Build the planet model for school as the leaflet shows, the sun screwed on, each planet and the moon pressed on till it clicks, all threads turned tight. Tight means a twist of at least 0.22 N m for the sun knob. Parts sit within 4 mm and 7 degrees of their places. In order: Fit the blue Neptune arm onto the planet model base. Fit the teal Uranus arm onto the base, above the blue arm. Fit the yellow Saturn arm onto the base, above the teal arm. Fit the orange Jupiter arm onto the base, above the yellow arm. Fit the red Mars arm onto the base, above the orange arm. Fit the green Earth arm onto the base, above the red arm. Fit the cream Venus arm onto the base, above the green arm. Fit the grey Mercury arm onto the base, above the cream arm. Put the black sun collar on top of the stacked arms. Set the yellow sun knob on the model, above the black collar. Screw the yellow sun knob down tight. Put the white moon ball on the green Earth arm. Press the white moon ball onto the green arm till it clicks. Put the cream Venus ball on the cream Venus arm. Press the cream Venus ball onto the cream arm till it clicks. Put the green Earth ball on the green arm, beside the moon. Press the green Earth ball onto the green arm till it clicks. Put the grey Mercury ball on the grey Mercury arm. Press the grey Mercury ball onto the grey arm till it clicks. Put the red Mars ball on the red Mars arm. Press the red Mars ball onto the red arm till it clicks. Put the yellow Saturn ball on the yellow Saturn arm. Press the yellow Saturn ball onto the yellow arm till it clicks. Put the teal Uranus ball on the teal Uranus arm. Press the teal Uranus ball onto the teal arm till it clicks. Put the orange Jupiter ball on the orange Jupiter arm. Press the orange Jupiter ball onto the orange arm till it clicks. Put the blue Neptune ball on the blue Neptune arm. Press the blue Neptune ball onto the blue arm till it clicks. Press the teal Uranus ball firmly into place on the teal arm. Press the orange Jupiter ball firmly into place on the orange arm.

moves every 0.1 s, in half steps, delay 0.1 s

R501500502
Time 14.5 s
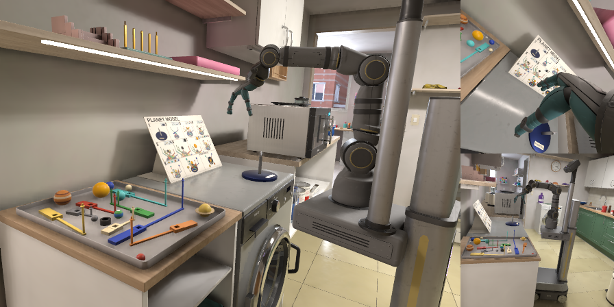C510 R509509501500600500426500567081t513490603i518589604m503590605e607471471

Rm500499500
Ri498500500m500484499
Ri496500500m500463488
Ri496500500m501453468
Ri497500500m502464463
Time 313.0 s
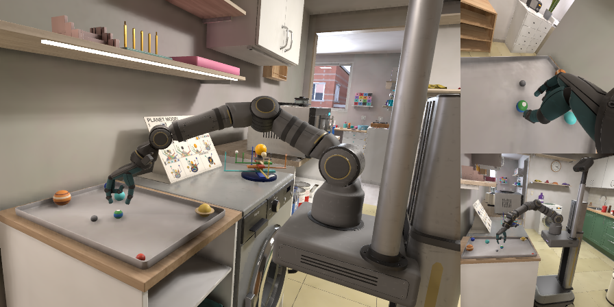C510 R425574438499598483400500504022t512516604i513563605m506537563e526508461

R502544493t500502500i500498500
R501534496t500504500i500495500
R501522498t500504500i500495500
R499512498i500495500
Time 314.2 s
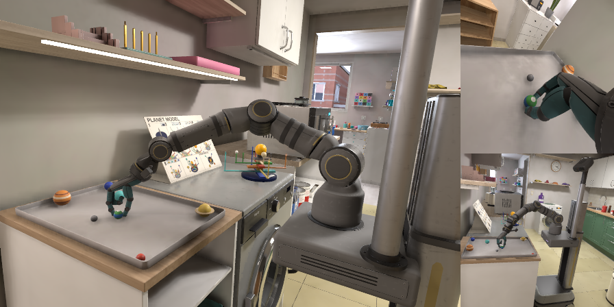C510 R425581437499598483400500504011t513522604i513554605m506537559e525510460

hold
R501494502t500506499m500500497
R501484502
R503468505500502500500t500507498i500493498
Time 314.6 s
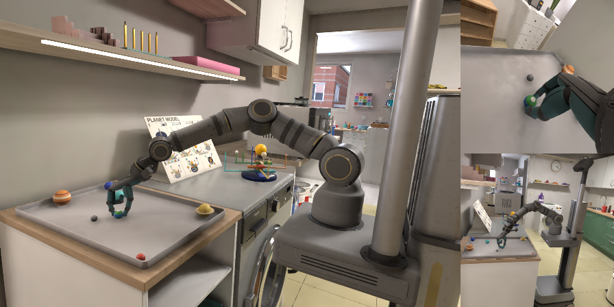C510 R425581437499598483400500504010t513522604i513554605m506537556e525510460

R510450514500504500500m500500499
R526438535500510500500t501507498i501493498
R543434561500516500500m500500499
R565442590500524500500
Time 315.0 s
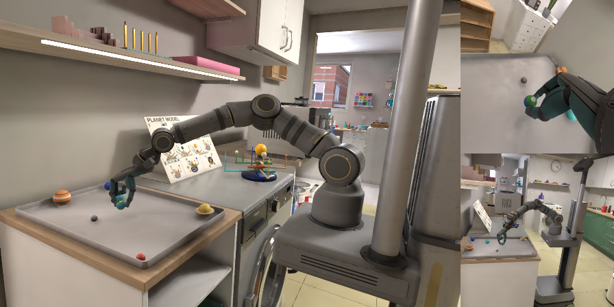C510 R428572441499599483400500508010t513523604i513553605m506537555e529504462

R584454614500530500500m500500499e585428531
R596466630500534500500t501508498i501492498e593430529
R603472640500538500500t501509498i501491498m500501499e595436525
R606474644499538498500
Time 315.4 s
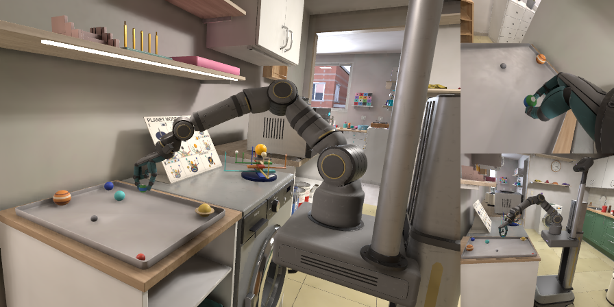C510 R441566460495598483403499526010t513523604i513553605m506537554e543492466

R606474644499540498500i501491497
R606474644499538498500
R604474644499538498500
R605474646499538498500
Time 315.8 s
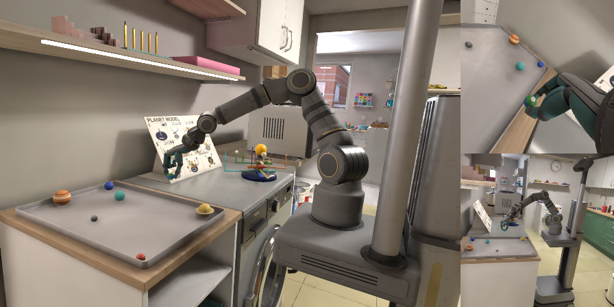C510 R458562483492598485411500545010t513523604i513553605m506538553e557485467

R604474644500538500500
R606476644500540500500
R606476644500540500500
R604474644499538498500e552496509
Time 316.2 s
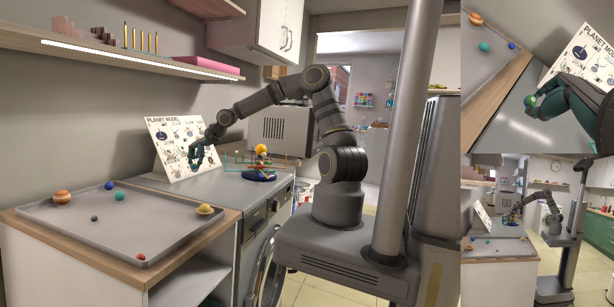C510 R474558506488598486423499563010t513523604i513553605m506538553e567482467

R604474644499538498500e547502514
R604474644499538498500e542506518
R604474644500540500500e536510518
R604474642500538500500
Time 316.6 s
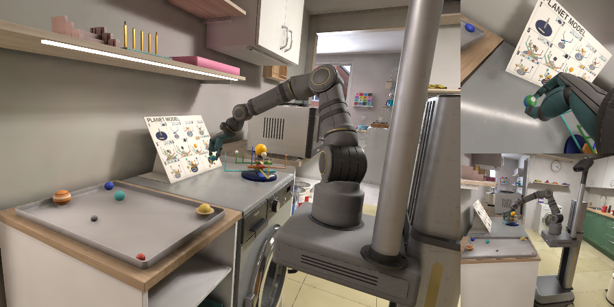C510 R490554529486598489438500578010t513523604i513553605m506538553e574482470

R606474642500538500500
R604474642502538499500
R603478640502538499500
R594484628502536499500
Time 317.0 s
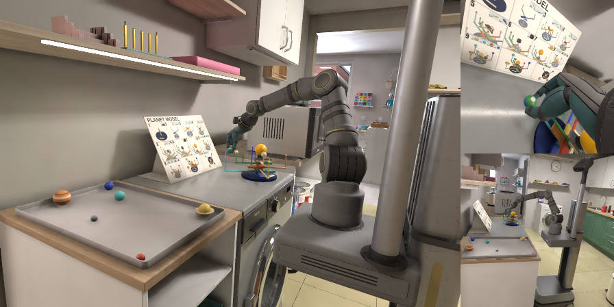C510 R507550551484598492455500589010t513523604i513553605m506538553e577486474

R581494611499530498500
R561504583499524498500
R539510554
R520510530502508499500t500510498
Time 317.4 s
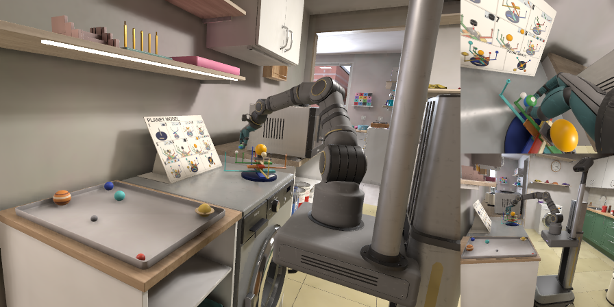C510 R518550566483598494468501595010t513523604i513553605m506538553e578490480

R510506514
R503504505
hold
hold
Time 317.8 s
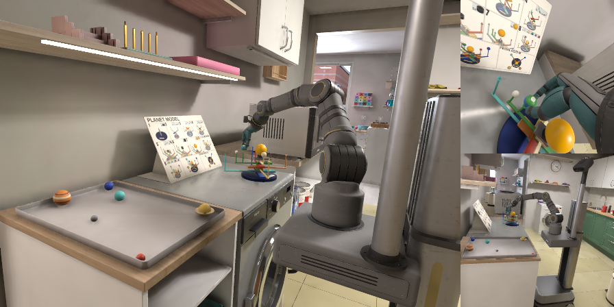C510 R519551568483598494470500595010t513523604i513553605m506538553e578491481

R500500500500502500500
hold
hold
hold
hold
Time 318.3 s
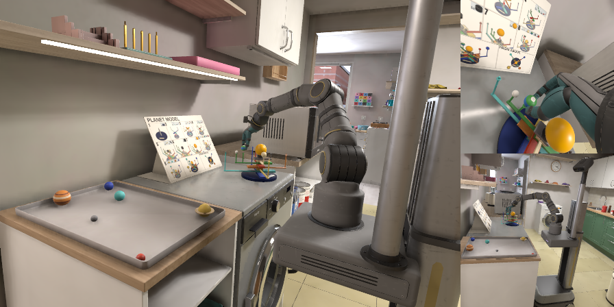C510 R519551568483598495471500596010t513523604i513553605m506538553e577491480

hold
R498500499
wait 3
R498500501
R498502501
R498506501
R499508502
R501510502
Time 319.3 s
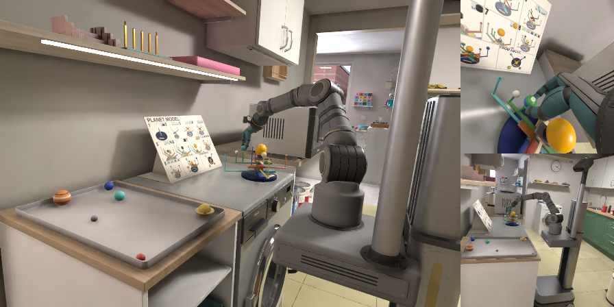C510 R519551568483598495471500596010t513523604i513553605m506538553e577491481

R500512500
R500512500
R500512500
R498510501
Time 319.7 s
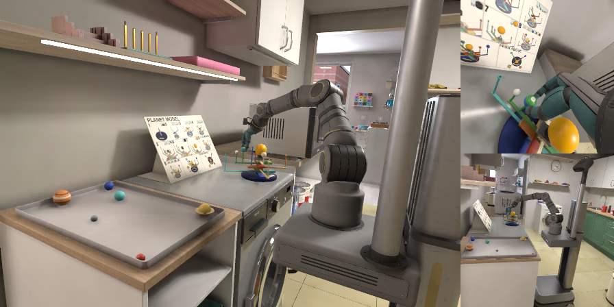C510 R519553568483598495471500596010t513523604i513553605m506538553e577492481

hold
hold
hold
hold
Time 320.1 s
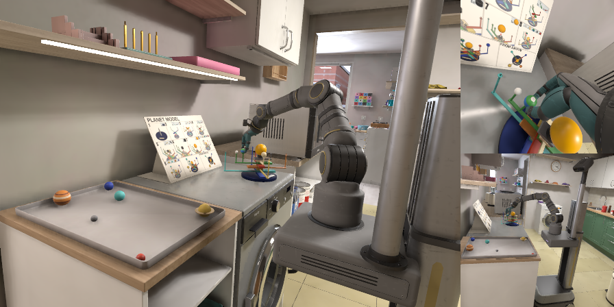C510 R519554568483598495470500596010t512523604i513553605m506538553e577492481

Rt501505499i501495499
Rt501500500i500500501
Rt500499500i500501500
Rt500498500i500501500
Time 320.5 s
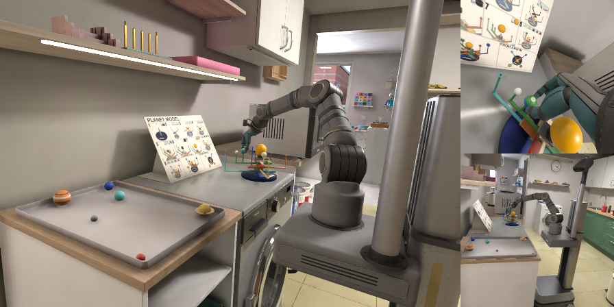C510 R519554568483598495471500596012t512522604i513555606m506538553e577492481

Rt500498500i500502499
Rt500497500i500503500
Rt500496500i500505500m500499503
R500500500t500497500m500500505
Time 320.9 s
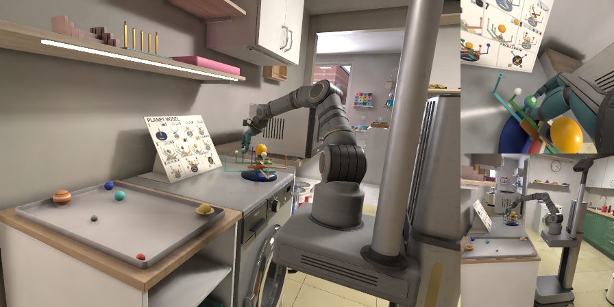C510 R519554568483598495470500596015t512520604i513557605m506538553e577492481

Rt501499500
Rm499500505
R500494500m499499504
R498486499m499499504
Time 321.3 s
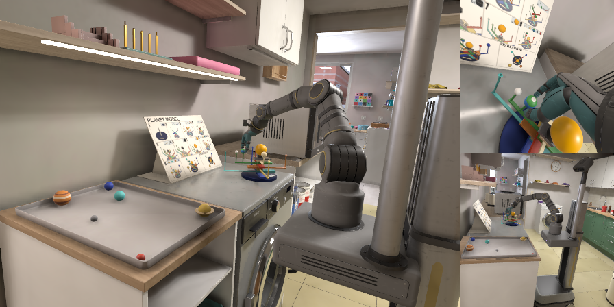C510 R519554568483598495471500596019t513518604i513561605m505537559e577492481

R498478499t500505500i500494500e506498498
R496474499
R496478501t500505500i500494500
R498486501t500504500i500494500
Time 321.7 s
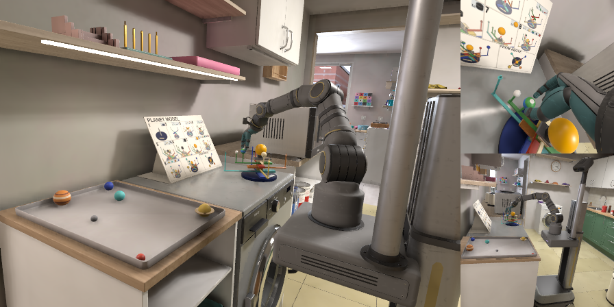C510 R519551568483598495471500596012t513522604i513556606m505537562e578491481

Rt500504500i501494500
Rt500504500i501494500
R500498500t500504500i501494500
Rt499504500i500494500
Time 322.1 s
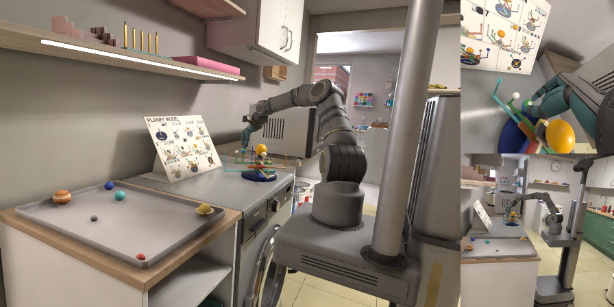C510 R518550568483598495471500596004t513526604i514550606m505537562e578491481

Rt499504500i500494499
Rt500505500i501495499
R500502500t500505500
R500504500t500505500i500498500
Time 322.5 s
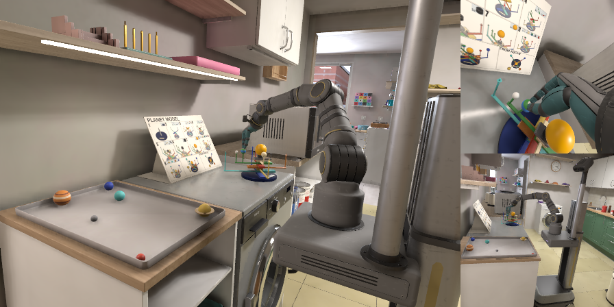C510 R518550568483598495471500596000t512531605i514543605m505537562e578491481

R500508500t500505500
R500512500t500504499i500496499
R498518501t501510496i502490496m501500498
R498522501t502514495i503486495m501500497
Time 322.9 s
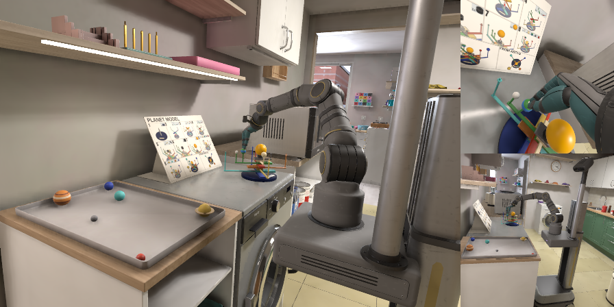C510 R519550568483598495471500596000t512533605i514543605m505537562e578491481

R498524501
R500526500t501509497i501492497m500500497
Rm500500497
R498524501
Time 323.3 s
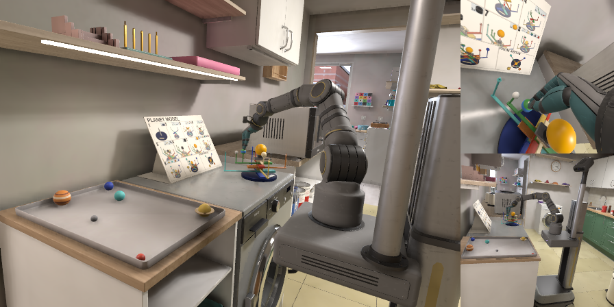C510 R519551568482598496471499596000t512533605i514542605m506537558e578491481

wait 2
R498512501t501508498i501494498m500500501
R498500501t501502499i500501500m500500503
R498488501t500496500i499509501m500500505
R498478499t500501500i499504501
R492474494500498500500t500496499i499509500
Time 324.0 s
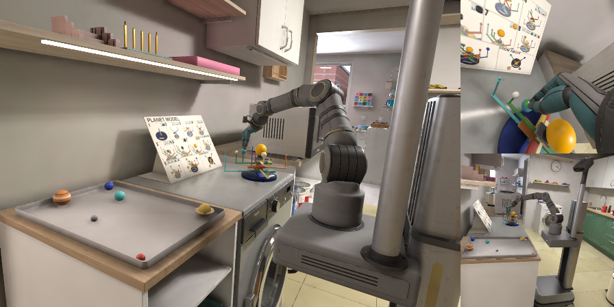C510 R519550568483598495471500596000t512531605i514543605m506537561e577491481

R487478483500496500500t500501500i499503500
R472482464500492500500t500495500i499507500
R453486440499488502500t500499500i500502500
R430488413499484502500t500493500i499507500
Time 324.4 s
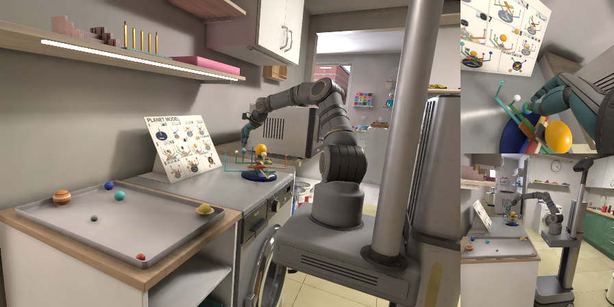C510 R516547565483598494468500595001t512529605i513549606m506537562e577489478

R413492390497480505500t500490500i499510500
R401496375497476505500e486466456
R397498368497476505500e485470458
R394500365497474503500i500503500
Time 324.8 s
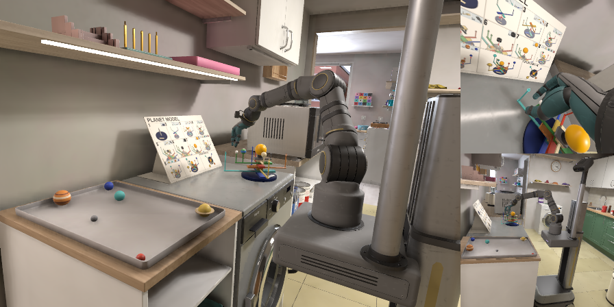C510 R503545548482598492458500591015t512520605i512558606m506537562e575483471

R394500365497474503500
R394500365497474503500
R395500366495474505500
R395500366495474505500
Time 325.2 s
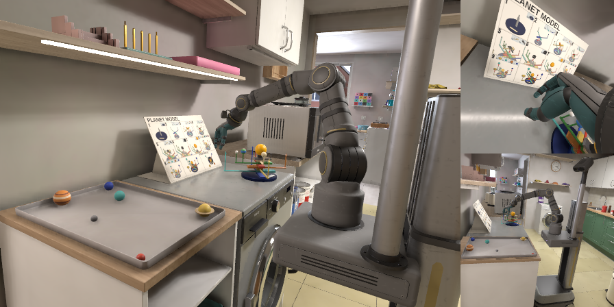C510 R486545527481598488446500584017t512519605i512560606m506537562e571480465

R395500366495474503500
R395500366497474503500e460502490
R395500366497476503500e457508495
R395500366495476505500
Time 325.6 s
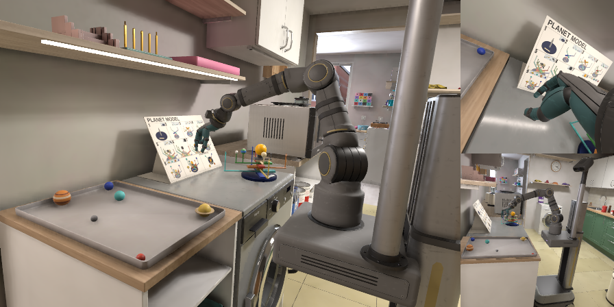C510 R469545505482597483435501576017t512519605i512560606m506537562e565480463

R395500366495476505500
R394500365495474503500
R392500365495474503500
R394500365495474503500
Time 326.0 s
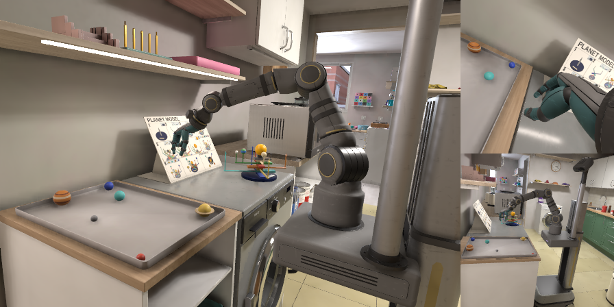C510 R452545484482596478425501566017t512519605i512560606m506537562e555483462

R395500366495474503500
R397504368495474503500
R398512372497476503500
R403532377497478503500e412562480
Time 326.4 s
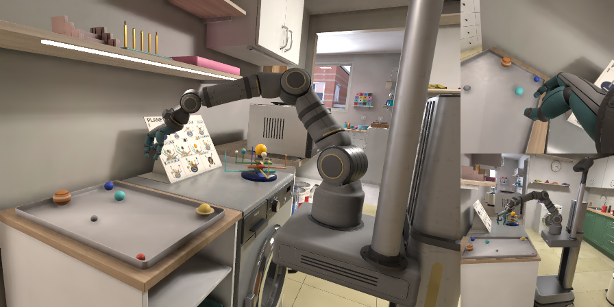C510 R435546462485595473416502555017t512519605i512560606m506537562e542490460

R409552383497478505500
R419580395495480505500
R426600406497482503500
R438606421497486503500
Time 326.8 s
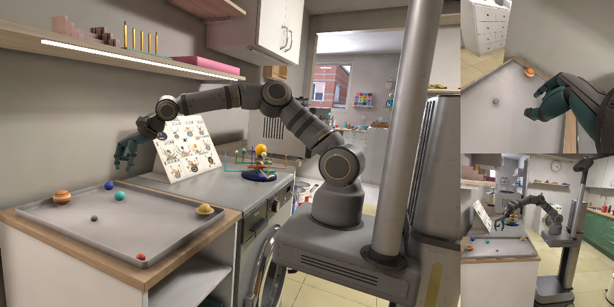C510 R421554444487594470410502544017t512519605i512560606m506537562e528501456

R453600438499488502500
R468578459
R482554478499496502500
R491530490
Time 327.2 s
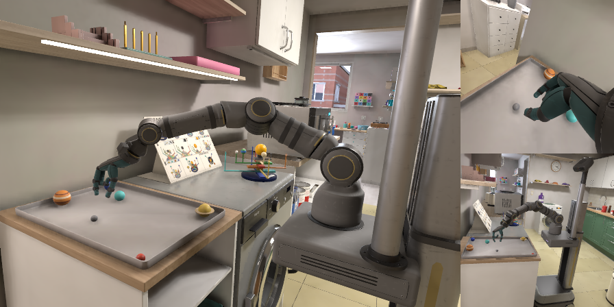C510 R414569434488594468408502538017t512519605i512560606m506537562e520512452

hold
R500506500
hold
hold
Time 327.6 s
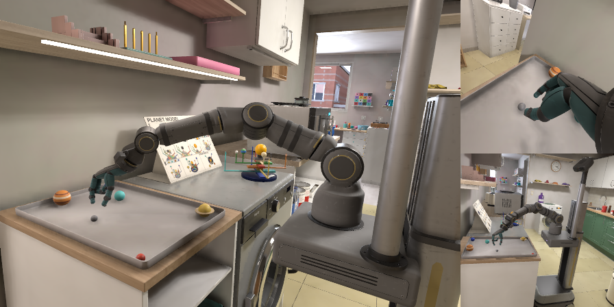C510 R413572433488594468408501538017t512519605i512560606m506537562e520513451

hold
R501498502
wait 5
R503498503
hold
hold
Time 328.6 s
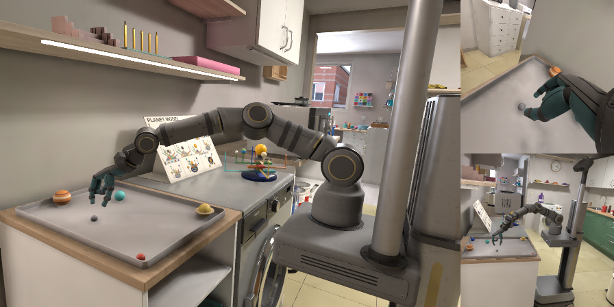C510 R413572433488594468408501538017t512519605i512560606m506537562e520512452

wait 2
R500504500
R498512499
R497526495501500502500
R494536491t500501500i500498500
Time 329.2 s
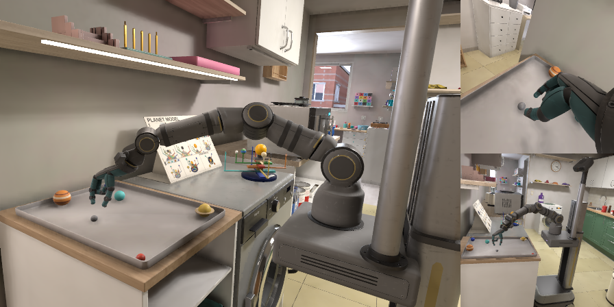C510 R413573433488594468408501538017t512519605i512560606m506537562e520513451

R495540489
R493540489t500504500i500495500
R496532491t500506500i500493500
R497522495i500493500
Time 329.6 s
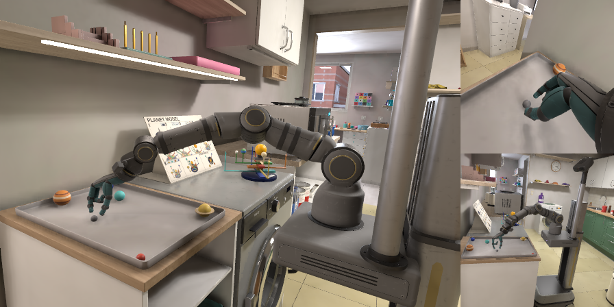C510 R412579431487594468408501538013t512521605i512557606m506537562e518517450

Rt500505500i501493500
R500504500t500505500i501493500
Rt500501499i500496499
Rt501505498i501493497
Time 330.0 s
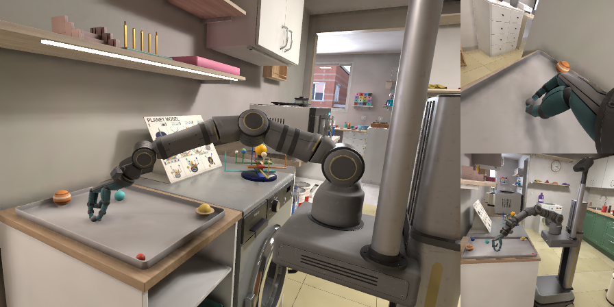C510 R411582430487594468408500538006t512526605i513551607m506537562e517518449

Rt501509497i502490496m500500497
Rt501511497i502490496
hold
Ri501491497m500500497
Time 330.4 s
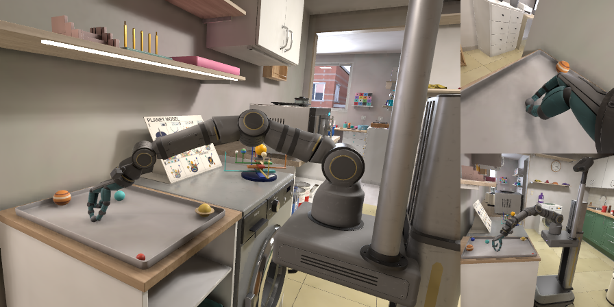C510 R411582430487594468408500538004t513526604i514549605m506537559e517518449

hold
Rm500500497
R501494502502500499500
R501486502m500500497
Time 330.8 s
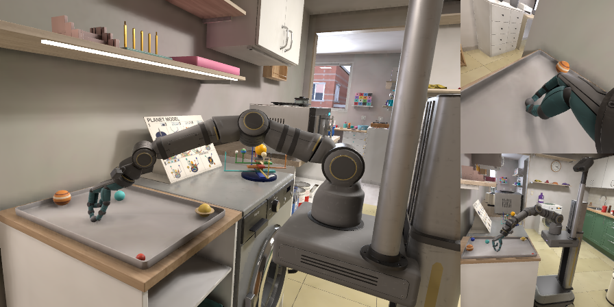C510 R411582430487594468408500538004t513526604i513549605m506537556e517517449

R501466502502500501500
R503440503i501495499m500500498
R511416510m500501498
R516412514500502500500t499499502i499502502m499500508
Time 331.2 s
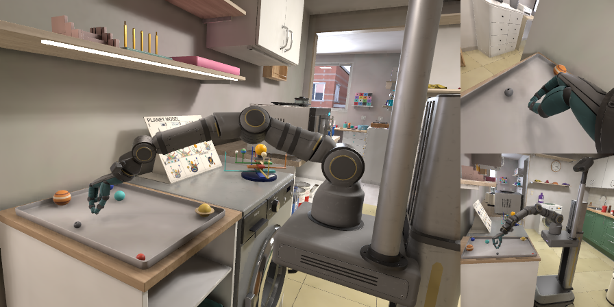C510 R411574431487594469408499538000t513533603i514542604m506537554e519514449

R514436513i500500502
Rt500501502i500499501
Rt500504501m500500503
Rt500503500
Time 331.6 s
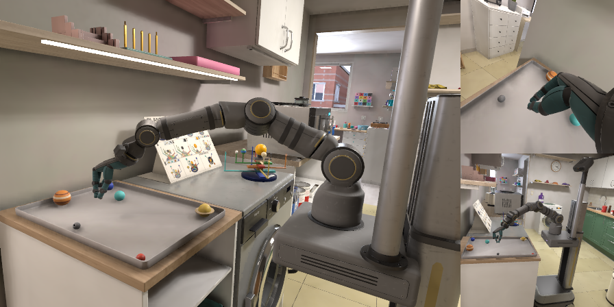C510 R413566432486594469408500539000t513533605i514543606m505537562e521509450

Rt501506498i501493498m501500500
Rt501508497i501492497m500500498
Rt501505498i501495498m500500497
Ri501495498
